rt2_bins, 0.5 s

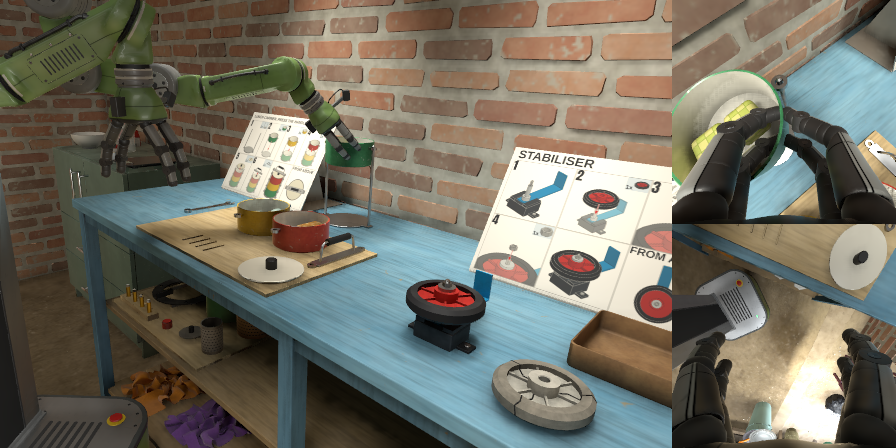R 369 -122 219, 2 4 -100, 93 -38 1, 126, tips 18 -74 147, 18 74 147, -18 74 147, -18 -74 147. L 761 282 215, 66 19 -73, 12 -98 -15, 0, tips 18 3 145, 18 -8 146, -18 -6 146, -18 6 146. Base. Camera 687 -965 396, 3 95 -29, 100 -2 4

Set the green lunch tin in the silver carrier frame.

0 128 128 128 128 128 128 0 128 128 128 128 128 128 128 128 128 128 128 128 128 128 122 128 128 128 255 127 129 129 128 128 127 128 127 128 128 128 127 128 128 128
